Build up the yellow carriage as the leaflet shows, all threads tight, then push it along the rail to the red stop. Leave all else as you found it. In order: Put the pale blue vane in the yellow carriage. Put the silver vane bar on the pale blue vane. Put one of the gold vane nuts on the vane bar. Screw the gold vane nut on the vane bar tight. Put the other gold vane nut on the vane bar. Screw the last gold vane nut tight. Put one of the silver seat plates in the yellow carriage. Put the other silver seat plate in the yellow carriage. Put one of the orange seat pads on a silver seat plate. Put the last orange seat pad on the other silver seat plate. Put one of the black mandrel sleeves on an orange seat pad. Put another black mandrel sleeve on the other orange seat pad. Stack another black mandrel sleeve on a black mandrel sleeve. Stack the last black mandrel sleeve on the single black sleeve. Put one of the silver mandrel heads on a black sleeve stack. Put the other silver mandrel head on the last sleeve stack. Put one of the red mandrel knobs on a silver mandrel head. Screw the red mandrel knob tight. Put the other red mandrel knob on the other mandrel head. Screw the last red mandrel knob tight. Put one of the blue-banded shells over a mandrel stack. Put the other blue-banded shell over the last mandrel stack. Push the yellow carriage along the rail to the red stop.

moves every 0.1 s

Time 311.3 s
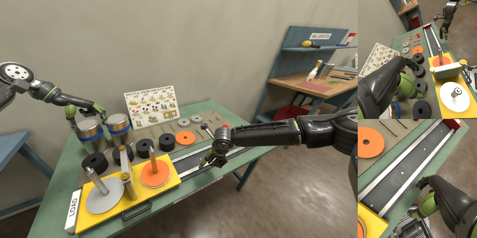C535 R541628337455588486570545556072t515503624i524590625m507590625r490541566l479539560e602539296 L418568339516597482423501436070t515496625i524411626m507411626r490460566l478461560e379551268 E500534

R544504502507484496500e536516476
R543504502506484495500e534514474
R544504502506484495500
R543504502506484496500e529513471
R543504502507484496500e526512470
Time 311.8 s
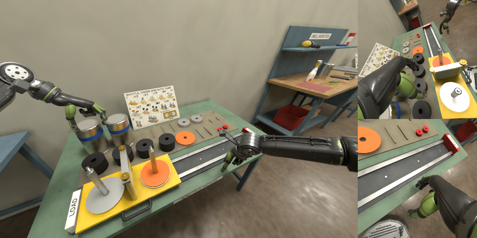C535 R565631339466593484552533579072t515503624i524590625m507590625r490541566l479539560e620547281 L418568339516597482423501436070t515496625i524411626m507411626r490460566l478461560e379551268 E500534

R544504502507484495500 Le500498499
R543504501506484495500e521511470
R543503501506484496500e520514468
R544505501506484496500e516511471
R544503502507484495500e512506475
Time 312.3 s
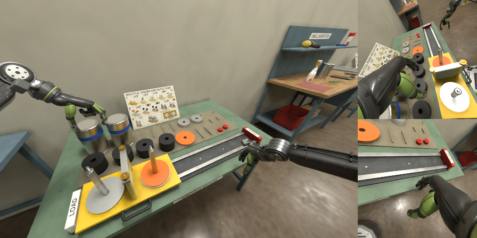C535 R589634340479597486526519595072t515503624i524590625m507590625r490541566l479539560e631553265 L418568339516597482423501436070t515496625i524411626m507411626r490460566l478461560e379551268 E500534

R543504502507484495500e509502478
R543505501506484496500
R543503501506484496500
R544503501507483495500
R543504501507483495500
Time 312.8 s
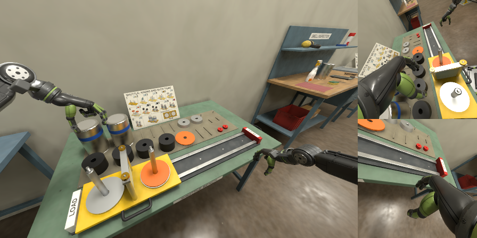C535 R613637342490599493497507600072t515503624i524590625m507590625r490541566l479539560e635555255 L418568339516597482423501436070t515496625i524411626m507411626r490460566l478461560e379551268 E500534

R543504501506484495500
R542505500506484495500e501512494 Le500501501
R538504501506485496500
R533503500505487496500
R524501500504490497500
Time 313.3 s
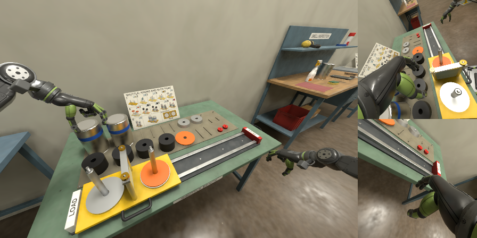C535 R634640343497600501471498596072t515503624i524590625m507590625r490541566l479539560e635560253 L418568339516597482423501436070t515496625i524411626m507411626r490460566l478461560e379551268 E500534

R516501500503493498500
R508500500502496499500
hold
hold
hold
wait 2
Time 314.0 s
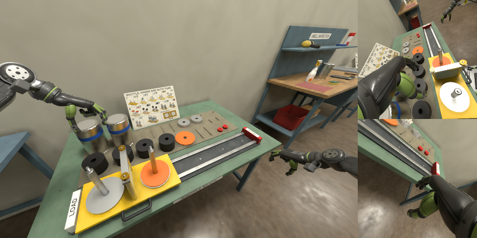C535 R637640343498600503466496594072t515503624i524590625m507590625r490541566l479539560e635561253 L418568339516597482423501436070t515496625i524411626m507411626r490460566l478461560e379551268 E500534

B500500502
B501499510
B501497520
B502496530
B503495540
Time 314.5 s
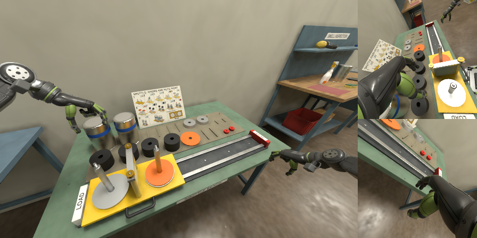C534 R637640343498600503466496594072t515503624i524590625m507590625r490541566l479539560e635561251 L418568339516597482423501436070t515496625i524411626m507411626r490460566l478461560e379551270 E500534

B503493549
B503492557
B504492564
B505491570
B505490574
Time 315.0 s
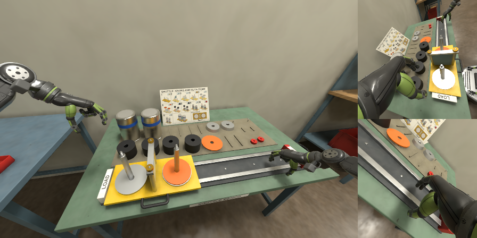C534 R637640343498600503466496594072t515503624i524590625m507590625r490541566l479539560e635561250 L418568339516597482423501436070t515496625i524411626m507411626r490460566l478461560e380551271 E500534

B505490576
B505490578
B505490578
B505490577
B505490574
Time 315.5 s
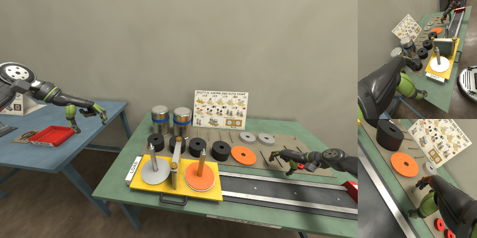C535 R637640343498600503466496594072t515503624i524590625m507590625r490541566l479539560e635561249 L418568339516597482423501436070t515496625i524411626m507411626r490460566l478461560e380551271 E500534

B505491570
B505492564
B504492557
B503493550
B502495540
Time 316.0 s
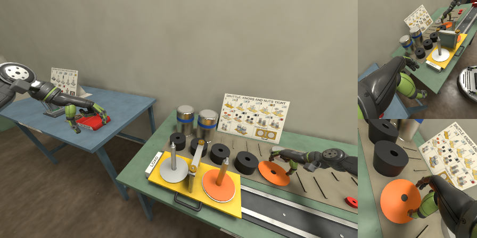C535 R637640343498600503466496594072t515503624i524590625m507590625r490541566l479539560e635561251 L418568339516597482423501436070t515496625i524411626m507411626r490460566l478461560e379551269 E500534

B502496531
B501497521
B500499511
hold
hold
